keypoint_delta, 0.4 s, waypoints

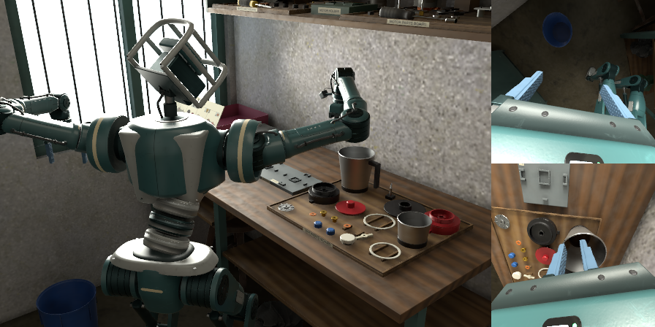R 321 571 1655, 0 100 0, 58 0 81, 26. L -644 619 1608, 0 100 -1, 100 0 -7, 110. Base. Camera 779, -1 38 93, 100 3 0

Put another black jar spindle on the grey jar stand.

R630523406495500506507500496 L500500500 B500500500
